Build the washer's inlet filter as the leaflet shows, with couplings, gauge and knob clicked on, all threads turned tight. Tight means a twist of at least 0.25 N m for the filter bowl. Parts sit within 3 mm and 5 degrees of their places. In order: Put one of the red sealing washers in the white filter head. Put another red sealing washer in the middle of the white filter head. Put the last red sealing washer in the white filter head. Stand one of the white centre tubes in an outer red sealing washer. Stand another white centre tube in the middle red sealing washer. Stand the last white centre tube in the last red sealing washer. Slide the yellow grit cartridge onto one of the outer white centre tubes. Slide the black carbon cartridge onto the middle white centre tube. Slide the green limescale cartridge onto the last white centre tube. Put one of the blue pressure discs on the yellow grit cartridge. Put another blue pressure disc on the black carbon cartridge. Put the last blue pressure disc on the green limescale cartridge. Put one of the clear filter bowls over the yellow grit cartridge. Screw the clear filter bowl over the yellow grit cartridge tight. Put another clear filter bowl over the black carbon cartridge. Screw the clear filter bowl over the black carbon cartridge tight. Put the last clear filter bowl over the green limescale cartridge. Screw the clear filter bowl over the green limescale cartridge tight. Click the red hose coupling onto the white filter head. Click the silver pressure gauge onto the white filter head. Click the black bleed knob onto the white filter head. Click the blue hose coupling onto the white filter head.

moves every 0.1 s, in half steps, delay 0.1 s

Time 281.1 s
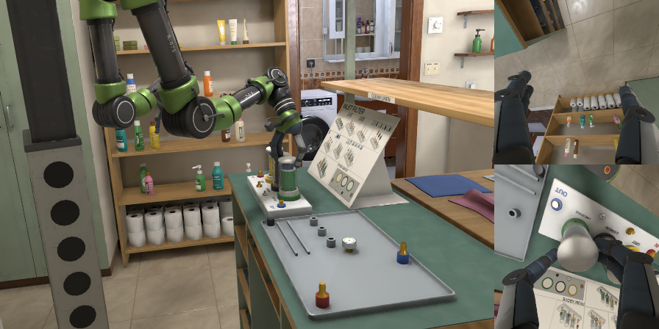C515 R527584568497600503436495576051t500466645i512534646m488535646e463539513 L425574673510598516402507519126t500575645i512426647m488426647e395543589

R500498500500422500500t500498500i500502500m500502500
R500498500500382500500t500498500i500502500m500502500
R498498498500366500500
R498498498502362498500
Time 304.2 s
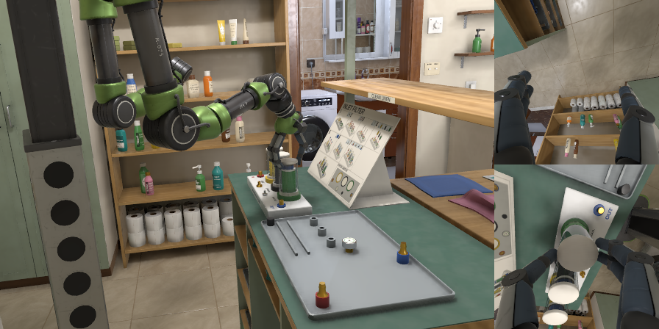C515 R527585568495600498412495453054t500464645i512535647m488535646e454543500 L425574672510598516402507519126t500575645i512426647m488426647e395543589

R500500498498632498500t500504500i500498500m500499500
R500500496498638498500t500507498i500496499m500497499
R500498496498640498500t500511498i500493499m500495499
R500498496498632498500m500494499
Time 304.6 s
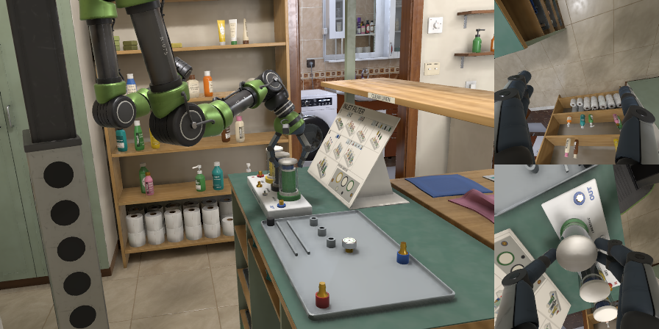C515 R527585568494600501403494523053t500464645i512534647m488534646e458541506 L425574673510598516402507519126t500575645i512426647m488426647e395543589

R500498496498594498500i500493499m500493499
hold
R500498498500518500500
hold
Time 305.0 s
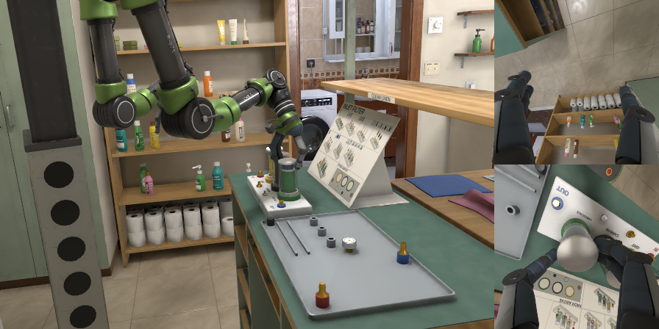C515 R527585568497600503433495574051t500466645i512534646m488534646e463539512 L425574673510598516402507519126t500575645i512426647m488426647e395543589

hold
hold
R500498498500512500500t500504500i500496500m500496500
R500498498500514500500t500499500i500499500m500499500
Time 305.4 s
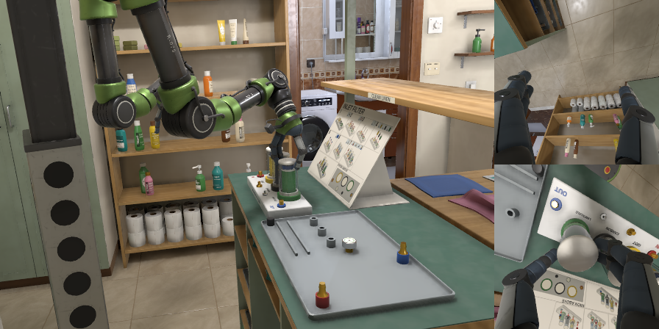C515 R527585568496600503435495575051t500466645i512534647m488534646e463539513 L425574673510598516402507519126t500575645i512426647m488426647e395543589

R500498498500476500500t500498500i500501500m500501500
R500498500500424500500t500498500i500502500m500502500
R498498498500384500500m500502500
R498498498500366498500
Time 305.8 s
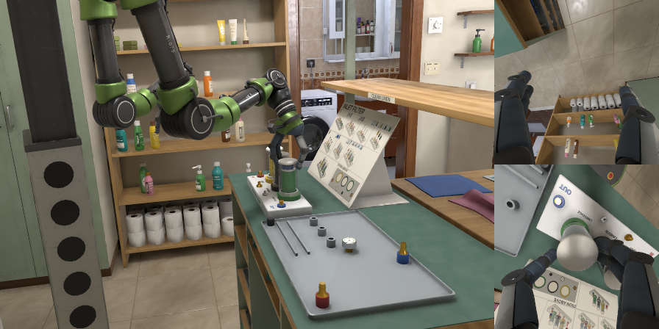C515 R527585568495600502421495561055t500463645i512536647m488535646e462539512 L426574673510598516402507519126t500575645i512426647m488426647e395543589

R498498498502362498500
R498498500502362498500t500499500
R500498500502366498500
R500500500502376498500
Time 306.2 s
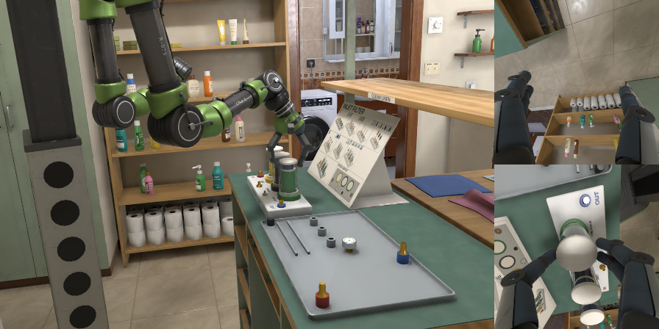C515 R527585568494600498401494485057t500463645i512536647m488536647e456542504 L425574672510598516402507519126t500575645i512426647m488426647e395543589

R502500500504414496500
R500498500504454498500
R500498498502484498500
hold
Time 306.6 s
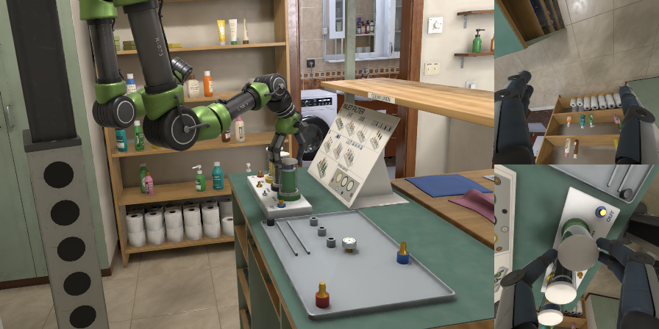C515 R527585569496600497419495441057t500462645i512537647m488537647e454543500 L425574673510598516402507519126t500575645i512426647m488426647e395543589

hold
hold
R498500498500530500500t500505500i500495500m500495500
R498500496500562500500
R498500496500596500500t500505500i500495500m500499500
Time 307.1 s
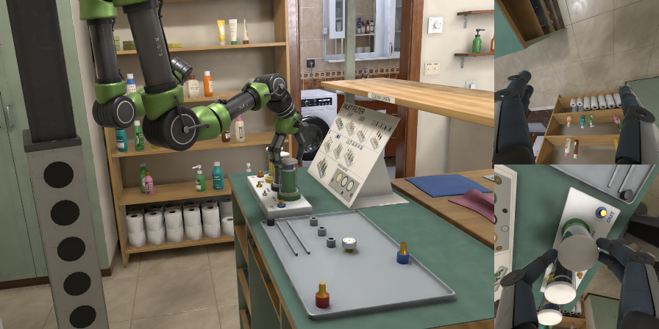C515 R527585568497600497419495441057t500462645i512537647m488537647e454543500 L425574673510598516402507519126t500575645i512426647m488426647e395543589

R500498498500618500500t500501500i500499500m500499500
R500498498500632500500t500505499i500497499m500497499
R500500498500638500500t500509498i500495499m500493499
R500498498498640500500t500510498i500494499
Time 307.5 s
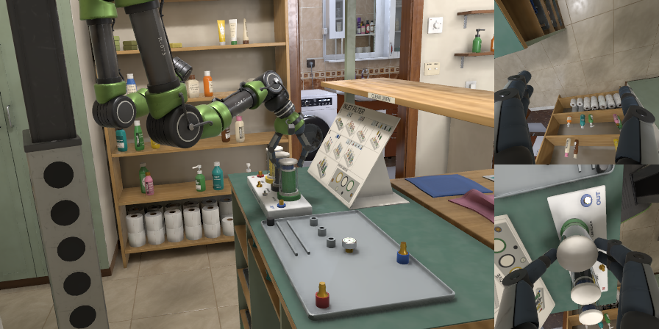C515 R527585568494600500400494503053t500465645i512534647m488535647e456542504 L425574673510598516402507519126t500575645i512426647m488426647e395543589

R500498496498632500500i500493499m500493499
R498498498498594498500
R500498498498552500500m500492499
hold
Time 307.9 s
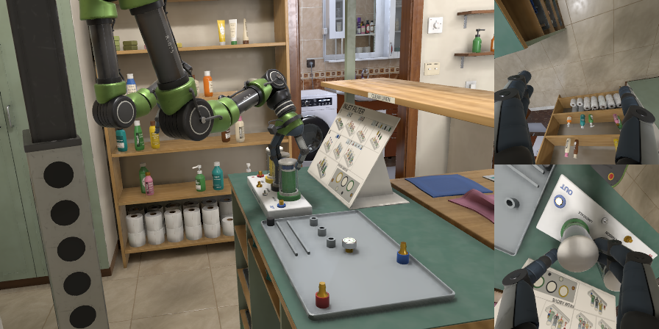C515 R527586568496600504424494565051t500466645i512534647m488535646e462540511 L425574673510598516402507519126t500575645i512426647m488426647e395543589

hold
R500498498500500500500
hold
R500496498500506500500t500504500i500496500m500496500
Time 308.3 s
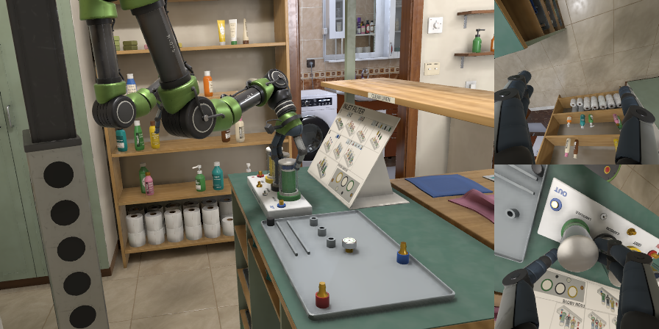C515 R527585568496600503435495576051t500466645i512534647m488534646e463539513 L425574673510598516402507519126t500575645i512426647m488426647e395543589

R500496498500516500500t500499500i500499500m500499500
R500498500500496500500t500499500i500501500m500501500
R500498500500448500500t500497500i500503500m500503500
R500498500500400500500t500498500i500502500m500502500
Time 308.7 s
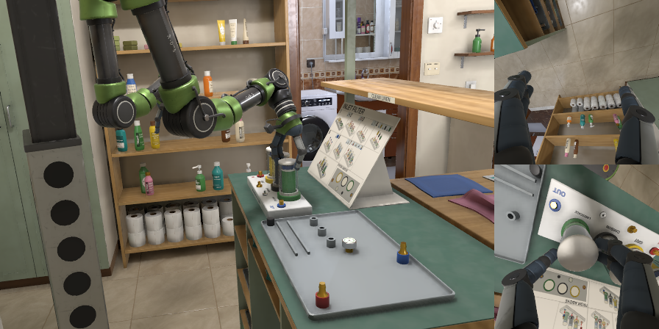C515 R527585568496600503436495576054t500464645i512535647m488536647e463539513 L425574673510598516402507519126t500575645i512426647m488426647e395543589

R498498500500372500500
R498500498502364500500m500500499
R498498498502362498500m500499500
R498498500502364498500t500499500m500499500
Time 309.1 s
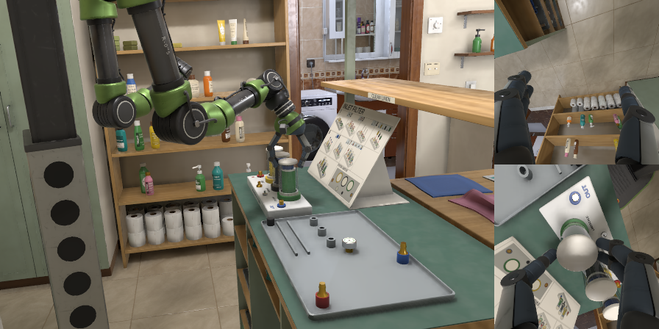C515 R527585568494600500403494525057t500463645i512537647m488537647e458541507 L425574673510598516402507519126t500575645i512426647m488426647e395543589

R500498500502366498500m500500501
R500498500504392498500
R502498500504434496500
hold
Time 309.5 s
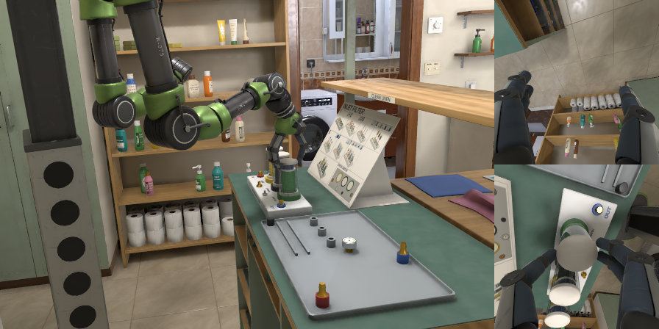C515 R527585568495600496416494447058t500462645i512537647m488537647e455542501 L425574673510598516402507519126t500575645i512426647m488426647e395543589

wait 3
R498500498
hold
R496500496
hold
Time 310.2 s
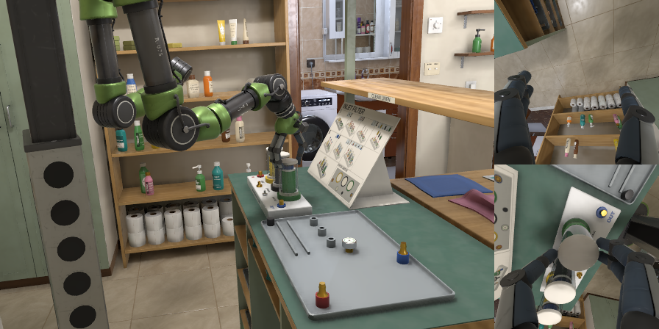C515 R527585569497600497420496441058t500462645i512537647m488537647e454543500 L425574673510598516402507519126t500575645i512426647m488426647e395543589

R496500498
hold
hold
R500500498500530502500t500505500i500495499m500495499
